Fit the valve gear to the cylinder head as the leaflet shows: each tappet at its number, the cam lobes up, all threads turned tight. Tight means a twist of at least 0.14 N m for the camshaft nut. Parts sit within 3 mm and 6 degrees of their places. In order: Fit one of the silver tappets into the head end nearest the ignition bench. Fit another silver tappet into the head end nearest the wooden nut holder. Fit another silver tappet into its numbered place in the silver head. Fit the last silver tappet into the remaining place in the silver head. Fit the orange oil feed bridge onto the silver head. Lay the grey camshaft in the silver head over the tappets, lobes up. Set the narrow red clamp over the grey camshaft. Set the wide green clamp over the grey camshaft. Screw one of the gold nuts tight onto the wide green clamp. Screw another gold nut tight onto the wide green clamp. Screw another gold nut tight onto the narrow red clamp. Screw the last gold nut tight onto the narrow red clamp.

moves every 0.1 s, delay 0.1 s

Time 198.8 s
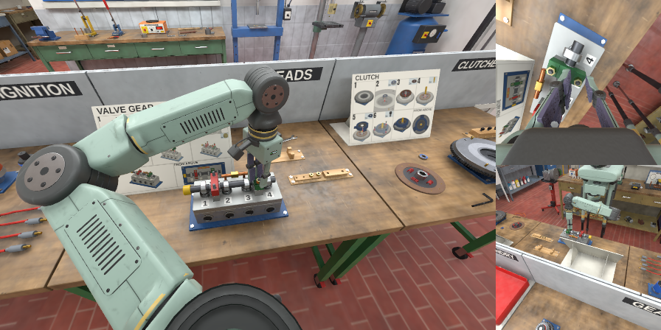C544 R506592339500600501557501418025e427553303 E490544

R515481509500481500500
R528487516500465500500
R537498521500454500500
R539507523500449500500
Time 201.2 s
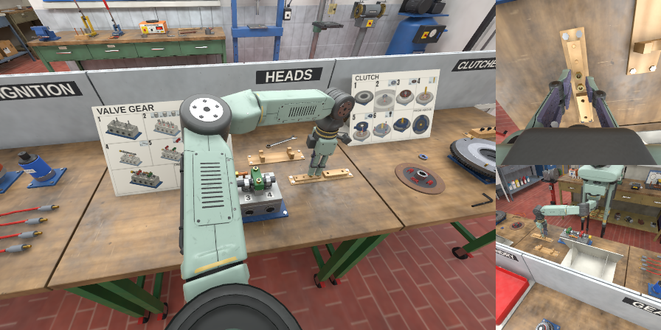C544 R558617373500600500499500600025e478547332 E490544

R500515501
R500511500
R500506500
R500503500
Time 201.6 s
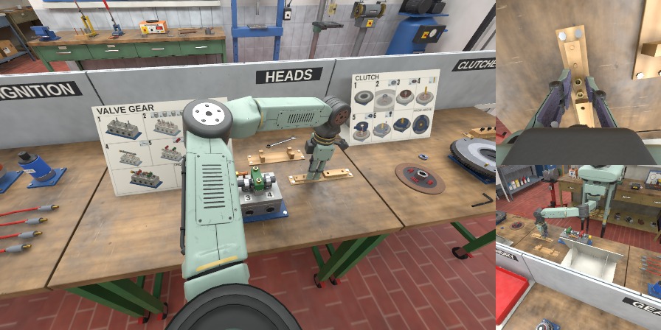C544 R558623373500600500499500600025e478550333 E490544

hold
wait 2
R500500500500500500475
hold
hold
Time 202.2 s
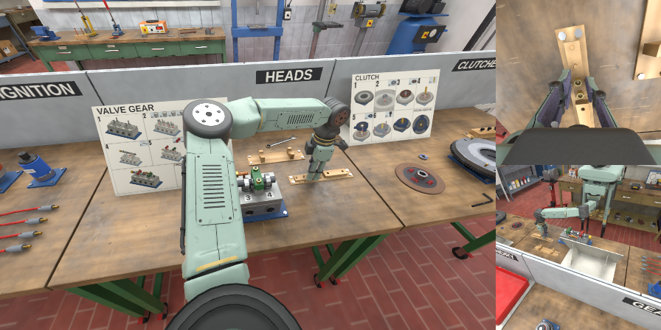C544 R558623373500600500499500600025e478550333 E490544

hold
hold
hold
hold
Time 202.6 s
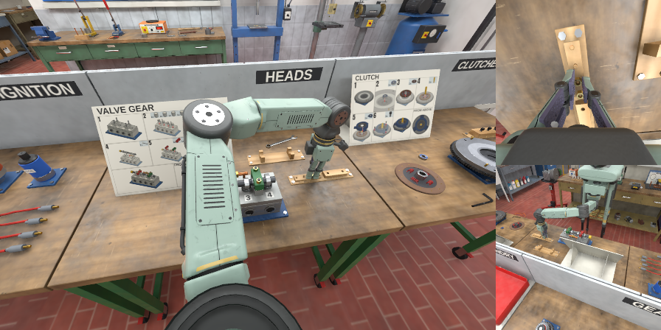C544 R558623373500600500499500600012e478550333 E490544

hold
hold
hold
R500493500
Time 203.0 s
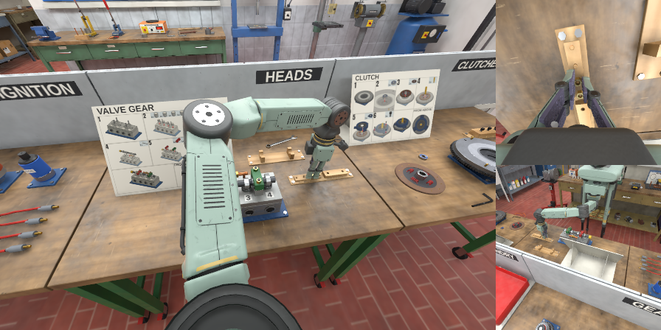C544 R558623373500600500499500600011e478550333 E490544

R500481500
R492470498500489500500
R477465494499472500500e478486490
R464466491499456500500e465491487
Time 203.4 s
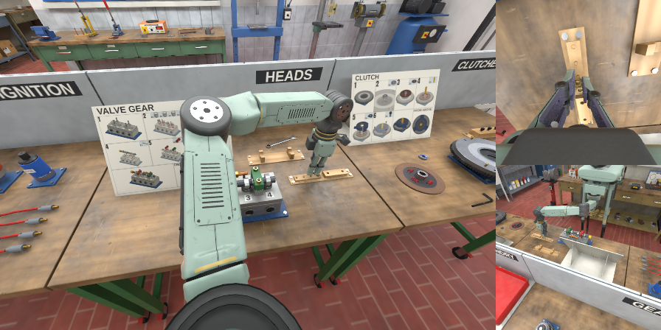C544 R555614373500600500488500599011e473545330 E490544

R457471490500448500500e459496485
R455474489500444500500e459500484
R454476489499443500500e460496480
R454476489499443500500e463497479
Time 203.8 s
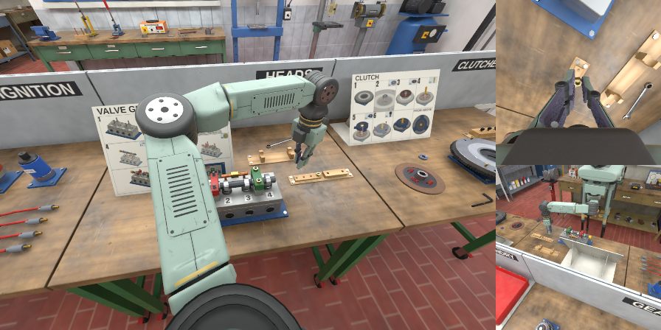C544 R540603369501600501431500572011e460544325 E490544

R453475489499442500500e465491475
R455476489499443500500e467494475
R454476489499442501500e469491472
R454476489499443501500e472486469
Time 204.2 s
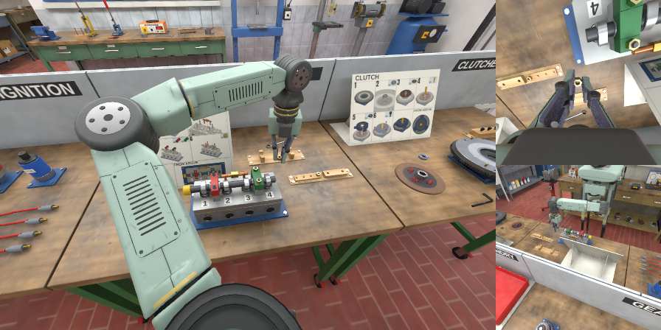C544 R521593364501600501400501497011e445541315 E490544

R454476489499444500500e473491469
R455479487499444500500e475491467
R455485485499444500500e475497468
R454489482500443501500e474497464
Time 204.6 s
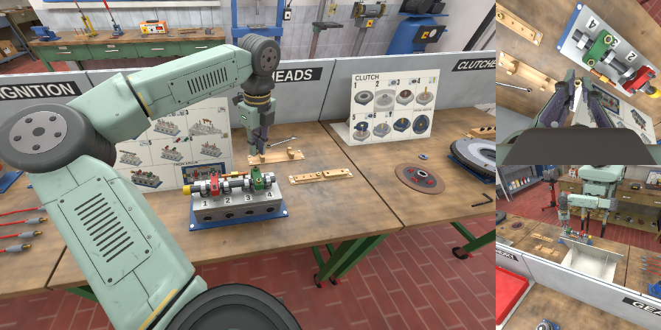C544 R502583359501600501434501425011e433537301 E490544

R454497479500443501500e476493458
R457502478499446500500e481487454
R461504478499450500500e485487455
R470509483500462500500
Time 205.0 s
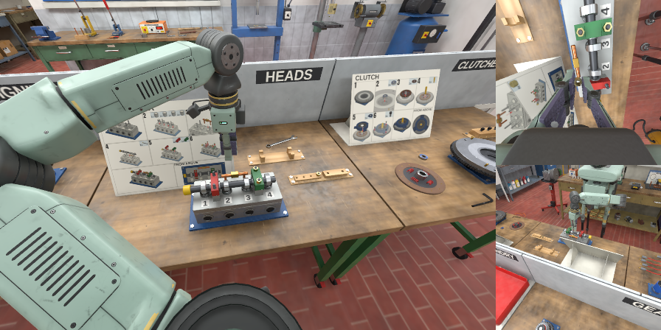C544 R483581351500600501509501400011e423534284 E490544

R482517489500478500500e491504482
R493518496499491500500e492514498
R498513499e493516505
R500506500e496511505
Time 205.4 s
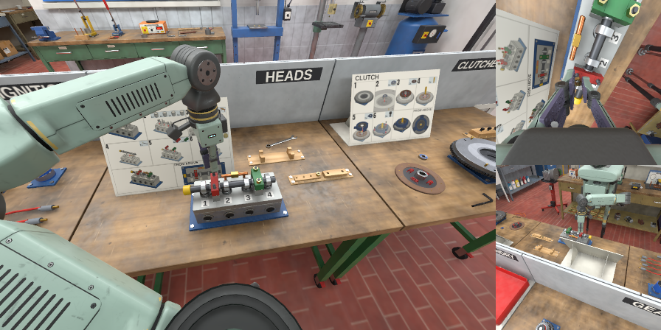C544 R474587346500600500546500411011e418537275 E490544

Re498505502
hold
hold
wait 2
R500501501500498500500
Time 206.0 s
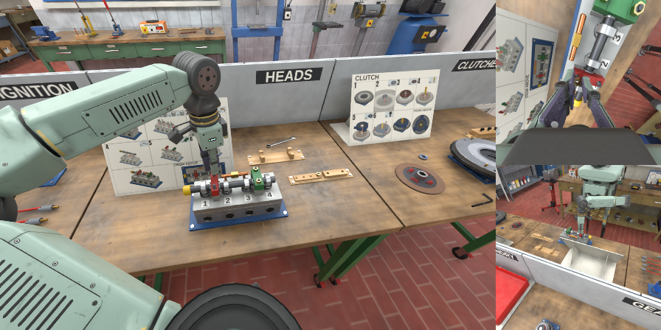C544 R474588346500600500546500411011e418538276 E490544

R499503502500497500500
R499508501
R500512500
R500510500
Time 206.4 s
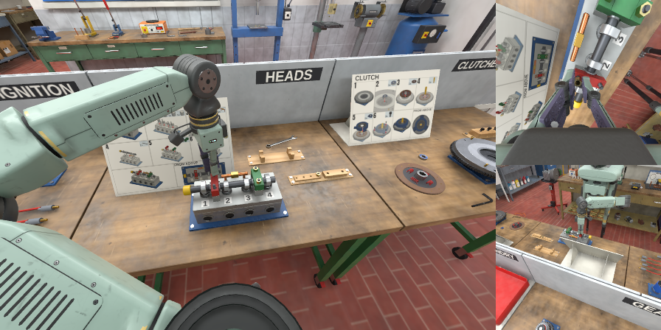C544 R474591346500600500548500412011e417539276 E490544

hold
hold
R501502501500524500500
R500502501500549500500e493524508
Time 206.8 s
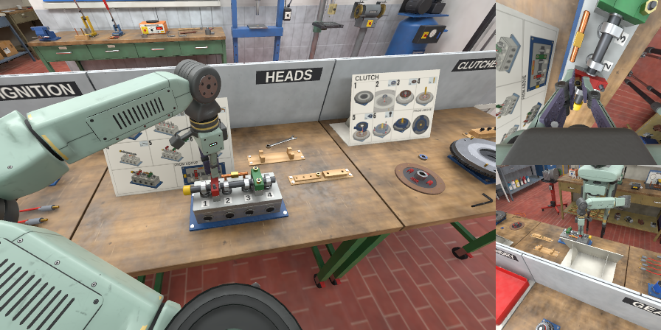C544 R474592346500600500537500407011e417540276 E490544

R500502501500561500500
R500502501500562500500
R500502501500563499500e498512504
R500502501500562499500e499504500
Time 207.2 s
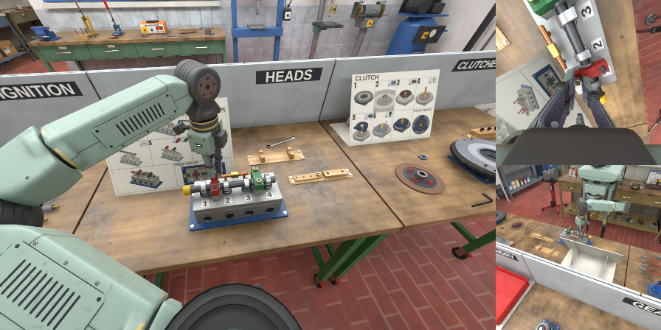C544 R473592346500600500462500407011e415548279 E490544

R501502501500563500500e500499500
R501501502500563500500e500502502
R501501502500564499500e500501501
R501501502500563499500e500503502
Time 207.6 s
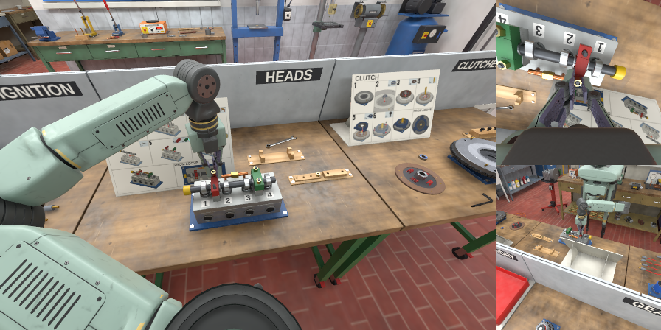C544 R473592346500600500404500471011e415549280 E490544

R501501501500563500500e500501501
R501501501500563500500e501498500
R501501501500562499500e501500501
R501501501500563499500e501499501
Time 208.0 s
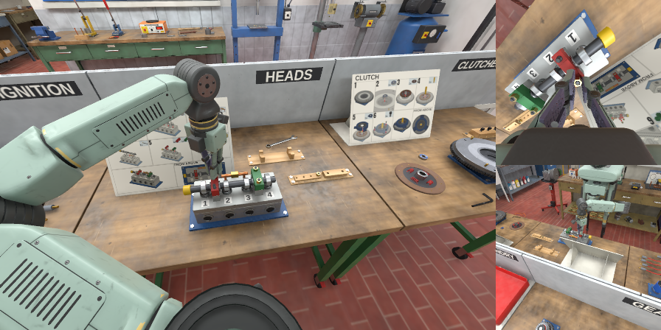C544 R473592346500600500424500566011e415548280 E490544

R502501501500564500500e500503503
R502501501500563500500e501500502
R502501501499562500500e501501503
R501501501499562500500e500500501
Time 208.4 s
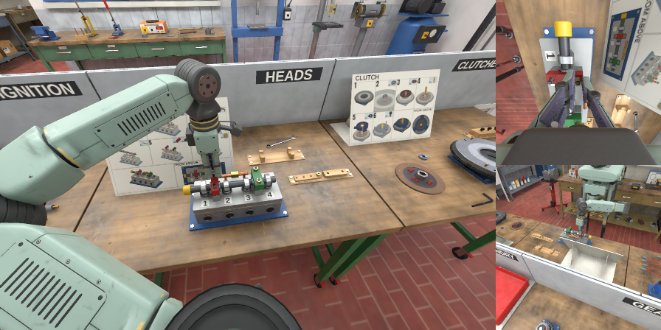C544 R474592347500600500505500600011e415549280 E490544

R501501501500562500500e500502502
R501501500500561500500e501496499
R501501500500563500500e500502501
R501501500500563500500e500499499
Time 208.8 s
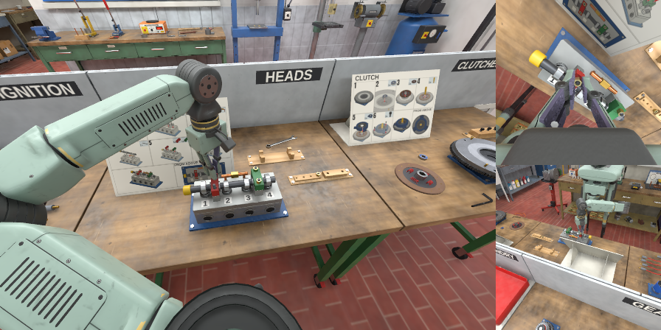C544 R474592346499600500574501567011e415549280 E490544

R501501500499562500500e500503502
R501501500499563500500e500502501
R501501500499562500500e500503502
R501501500500558500500
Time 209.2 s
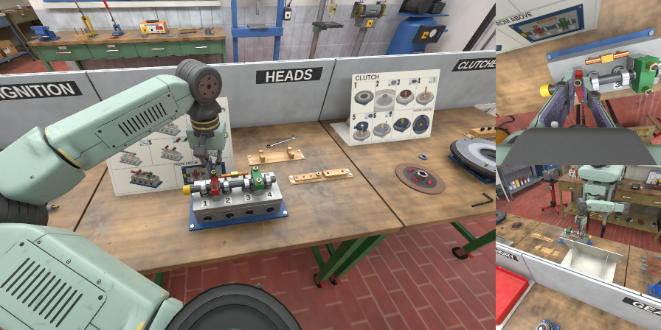C544 R474592346499600500599501484011e415549280 E490544

R501501501500538500500
hold
hold
hold
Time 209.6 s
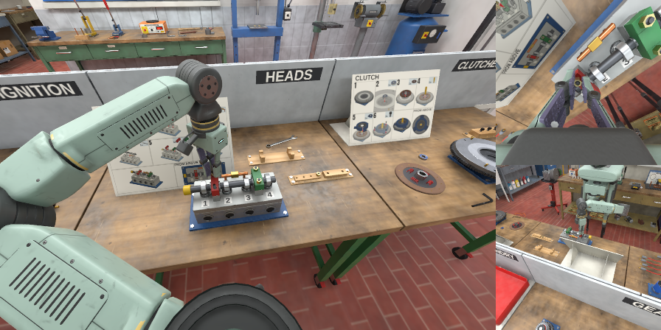C544 R474592346499600500582501443011e415552282 E490544

R501500501500475499510
R501500501500450500500e503480493
R501500501500438500500
R500500501501439500500
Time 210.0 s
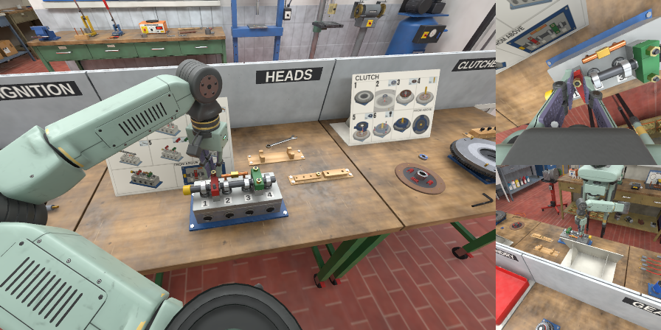C544 R474592346499600499599501485020e415549280 E490544

R499500501501438500500
R499500500500438500500e503488495
R500499500500437500500e500497498
R500500501500439500500e499500499
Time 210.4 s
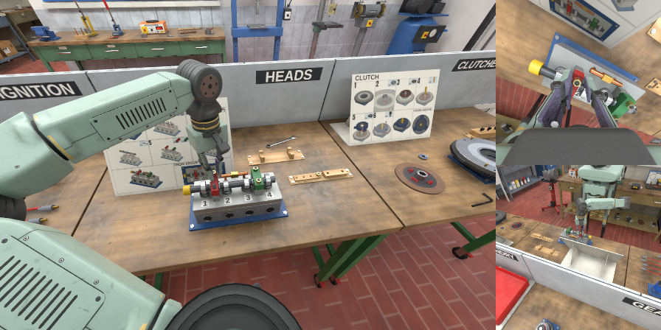C544 R474592346499600499574501567021e417540277 E490544

R499500501500438500500e499502500
R499500500500439500500e500499498
R500500500501438500500e499502499
R500500500500438500500e500496497
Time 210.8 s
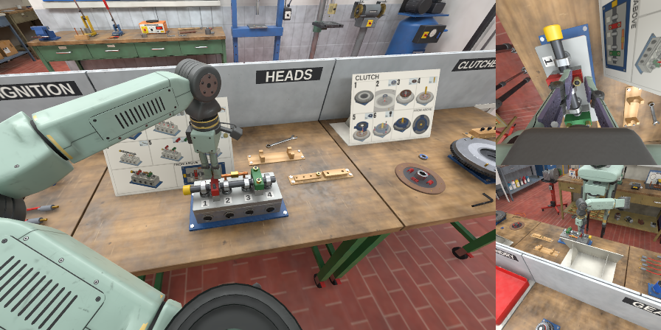C544 R474592347500600499494501600021e417540277 E490544

R500500499500438500500e500499499
R499499499500439500500e500499498
R500500499500439500500e499501499
R499500500500438500500e498505501
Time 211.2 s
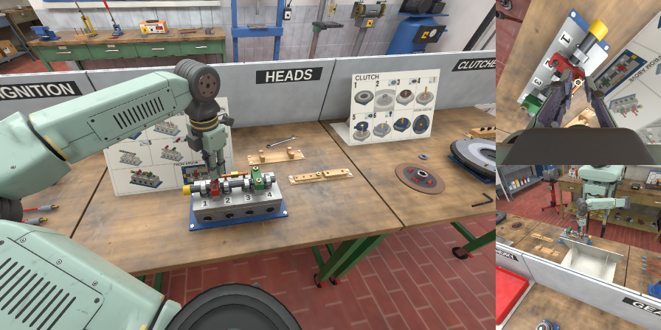C544 R474592346501600500418501557021e417540276 E490544

R500500500500439500500e499502500
R500500500500439500500e500501500
R500500499500439500500e500500499
R500500499500438500500e500500499
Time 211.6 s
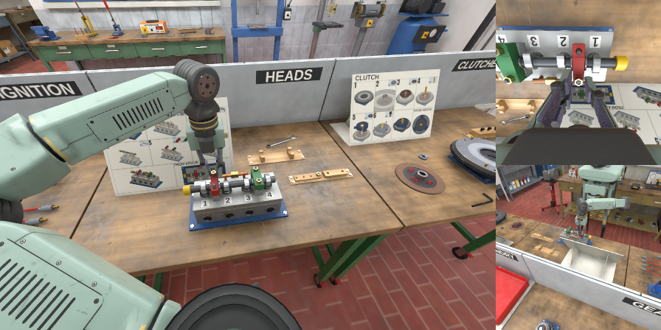C544 R474592346501600500408501461021e417541276 E490544

R500500500500439500500e500501501
R501500500500438500500e501498500
R501500500500438500500e500501501
R500500499500437500500e502494498
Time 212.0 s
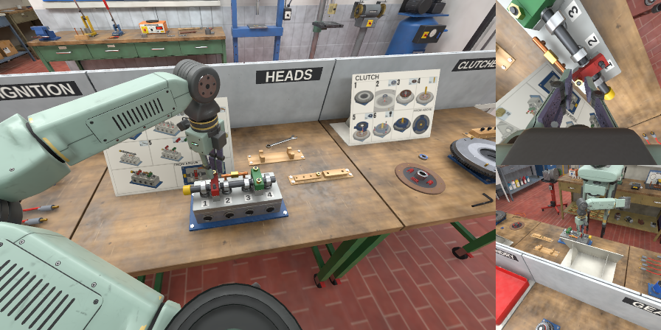C544 R474592346500600501472501404021e417541276 E490544

R500500500500437500500e502495499
R500500500500441500500e503493499
R501500500500462500500
hold
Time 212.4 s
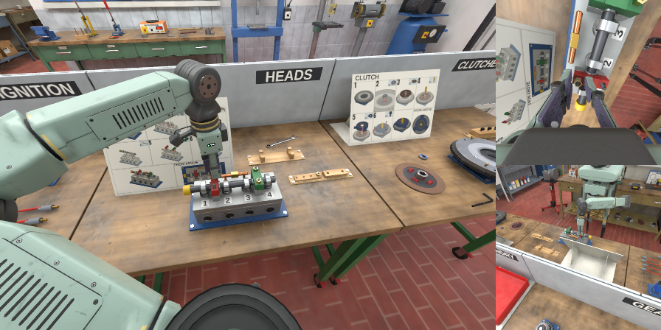C544 R474592346500600501544501410021e417539276 E490544

hold
hold
R500500500500504500478
R500500500500511500500
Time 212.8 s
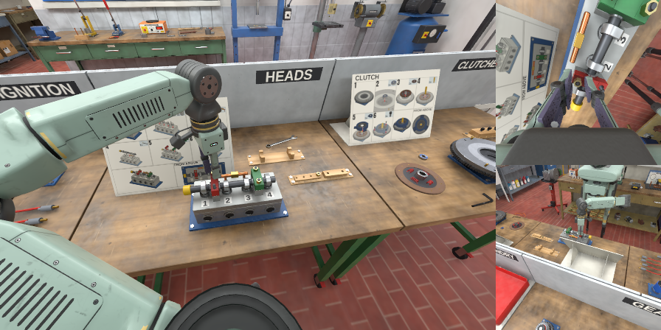C544 R474592346500600501548501412021e418538275 E490544

R500500500500530500500
R499500500500549500500e493525509
R499500500500558500500
R500500501500561500500
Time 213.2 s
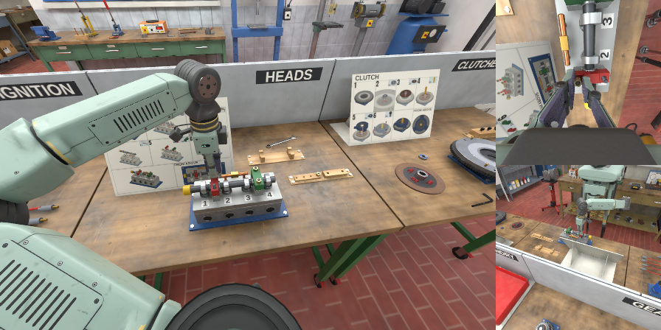C544 R474592346500600501499501400012e416543277 E490544

R500500501500562500500e499508504
R500500501500562500500
R500500502500561500500e500499500
R500500502500561500500e500501501
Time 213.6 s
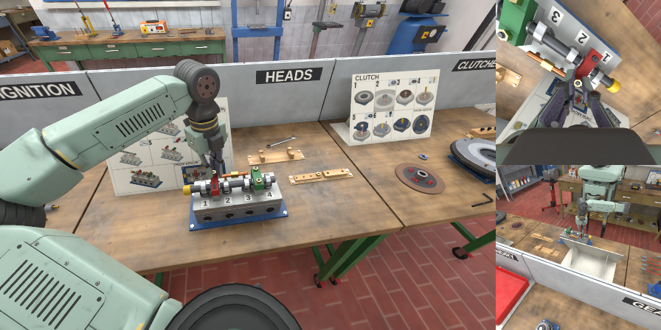C544 R473592346500600500415500447012e415549280 E490544

R500500502500561500500e500498499
R501500502500562499500e500499500
R501500502500562499500e501497500
R501500502501562499500e500501501
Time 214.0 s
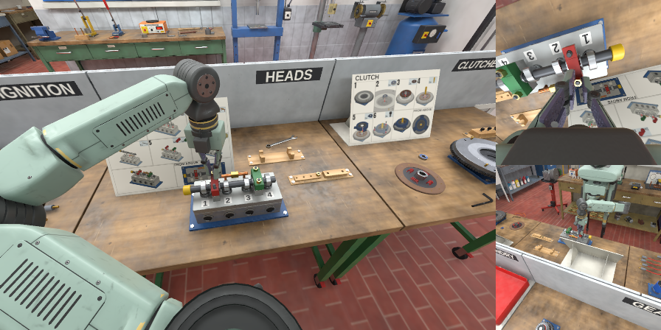C544 R473592346500600499402500522011e415549280 E490544

R501500502501560500500e500499500
R502500501500561500500e500501502
R502500501500561500500e501499501
R502500501500561499500e500502501
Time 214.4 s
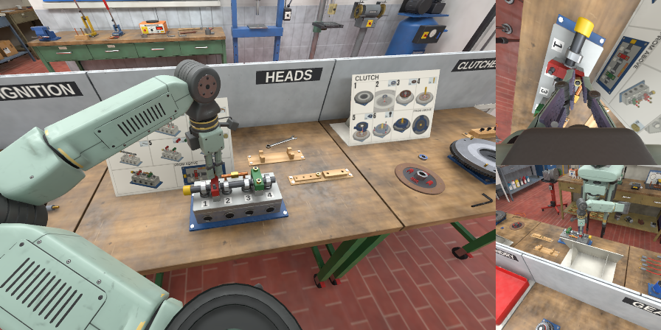C544 R473592346500600499455500589011e415549280 E490544

R502500501500561499500e501499501
R502500501500560500500e500502502
R502500501500561500500e500499500
R502500501500561500500e501495499
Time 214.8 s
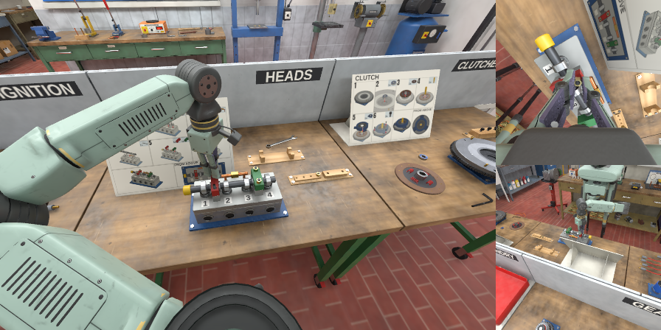C544 R474592346499600500550501587011e415549281 E490544

R501500500500562500500e500497498
R501500500500561500500e500499499
R501500500499561500500e500501501
R501500500499561500500
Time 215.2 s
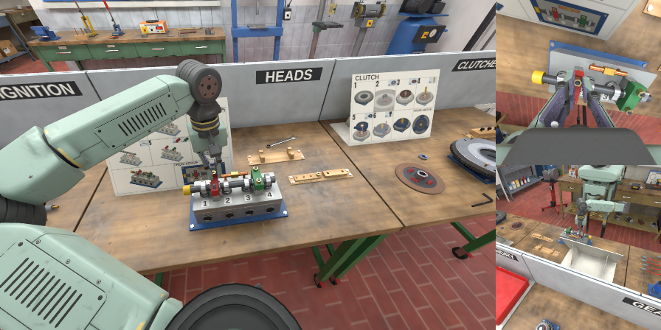C544 R474592346499600500599501515011e415549280 E490544

R501500500500561500500
R501500501500556500500e499505501
R501500501500537500500e501492497
hold
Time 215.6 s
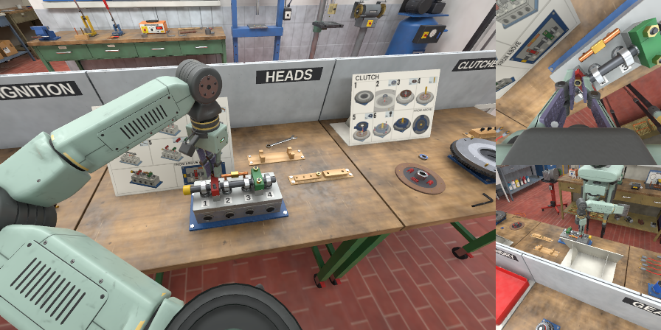C544 R474592346499600500585501447011e415553282 E490544

hold
R501500501500500499500
hold
hold
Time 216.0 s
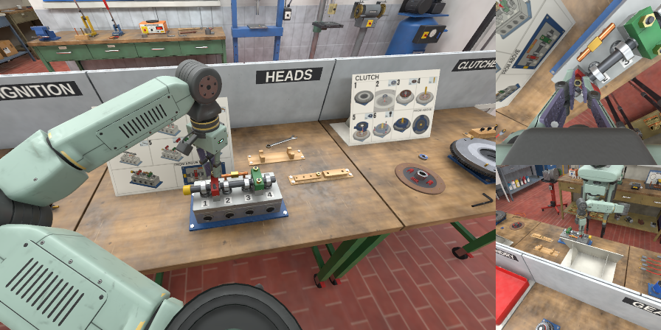C544 R474592346499600500582500442011e415551281 E490544

R501500501500475500510
R501500502501450500500
R501500501501438500500e505474490
R500500500500437500500
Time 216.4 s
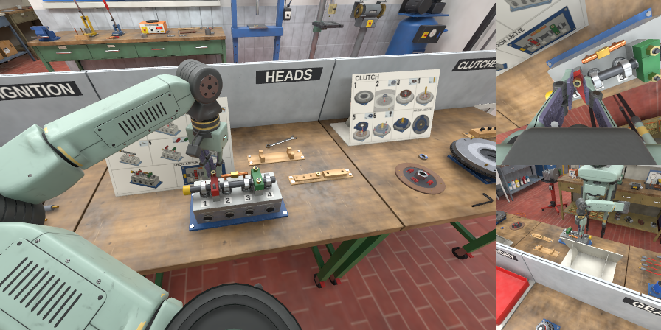C544 R474592346499600500599501484020e415548280 E490544

R499500500500438499500e504486495
R499500501500439499500e502492496
R499500501500437500500e500498499
R500500500500439500500e501497499
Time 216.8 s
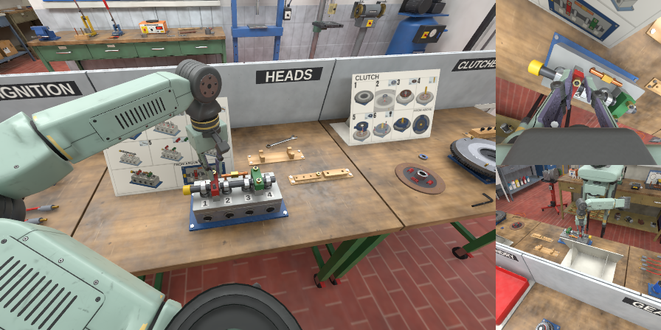C544 R474592347500600499566501575021e417540277 E490544

R500500500500438500500e499502500
R499500500500438500500e500500499
R500500500500437500500e499502500
R500500500500438500500e499502500
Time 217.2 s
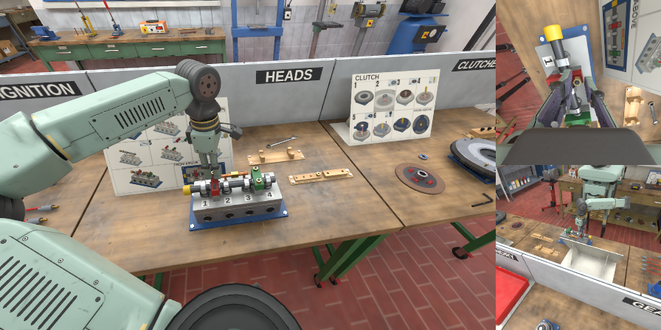C544 R474592347500600499493501600021e417540277 E490544

R500500500500438500500e500499499
R499500500500438501500e499501499
R499500499500438501500e500499498
R500500499500439500500e499501499
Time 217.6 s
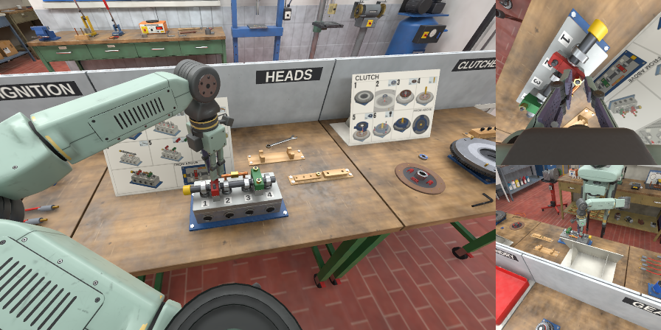C544 R474592347500600499418500557021e417540277 E490544

R500500499500437500500e499501499
R500500500500438500500e500499499
R500500500500437500500e499501499
R500500500500438500500e500498498
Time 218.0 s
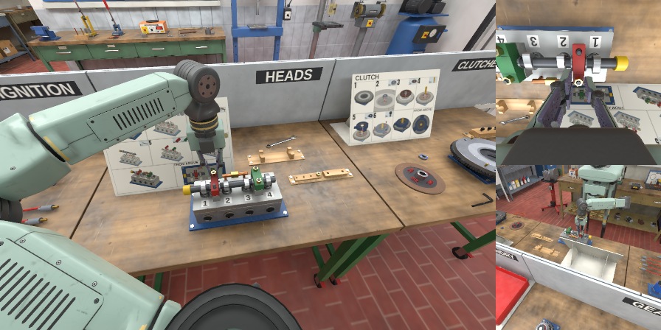C544 R474592346501600500408501462021e417540276 E490544

R500500499500438500500e499501499
R500500499500439500500e501499500
R501500500500438500500e500500501
R501500500500438500500e500502502
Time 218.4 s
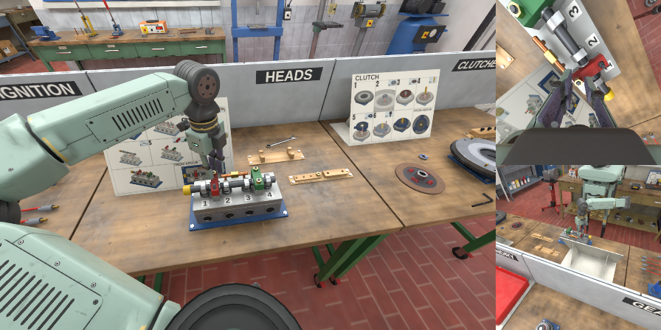C544 R474592346501600500463501407021e417540276 E490544

R501500500500439500500e501498500
R500500500500442500500
R500500500500464500500
R500500500500486500500
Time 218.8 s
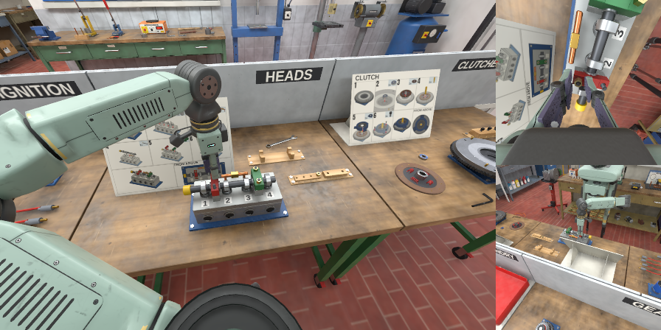C544 R474592346500600501544501410021e418538275 E490544

R500500500
hold
R500500500500501500479
R500500500500504500500
R500500500500511500500
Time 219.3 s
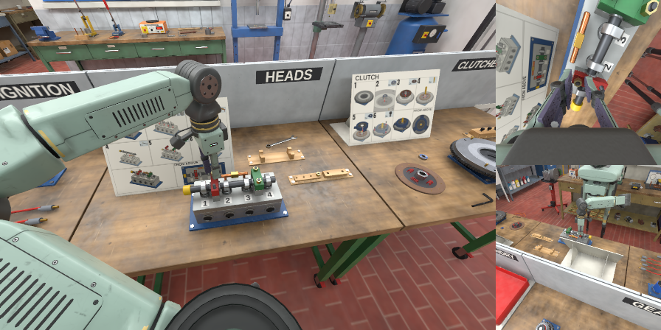C544 R474592346500600501548501412021e418536275 E490544

R500500500500530500500e495516506
R500500500500549500500
R500500500500558500500
R499500500500561500500
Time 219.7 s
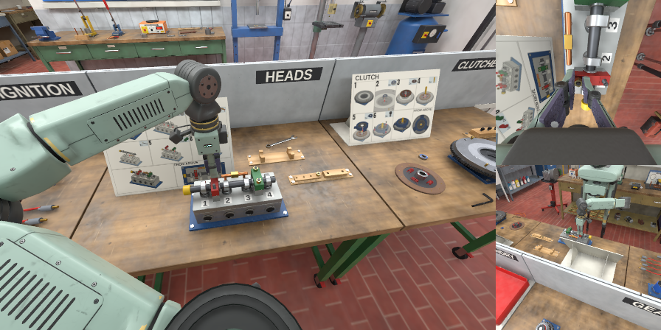C544 R474592346500600501498501400012e416544278 E490544

R499500501500561500500e496519507
R499500501500561500500e498510504
R499500501500561500500e500503502
R499500502500561500500e500501501
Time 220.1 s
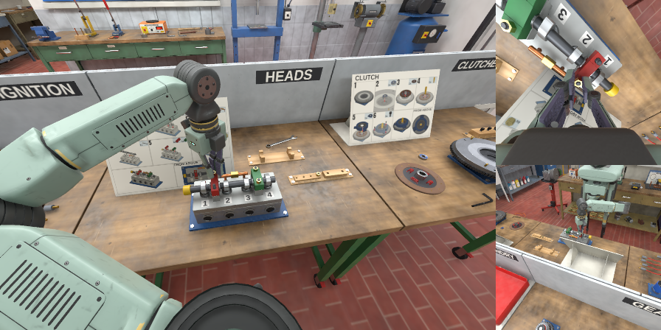C544 R474592346500600500429500429012e415549280 E490544

R499500502500561500500e501496499
R500500502500562500500e501498501
R500500503501561500500e501498500
R500500503501561500500e500502502
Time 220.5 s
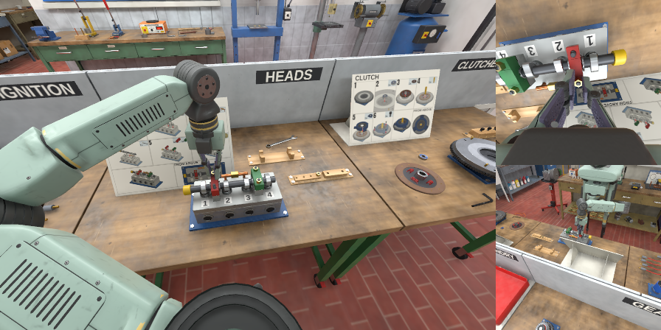C544 R473592346500600499401500511012e415549280 E490544

R501500503500560500500e501497501
R501500503500560499500e500502502
R502500503500561499500e500499500
R502500503501562499500e500503502
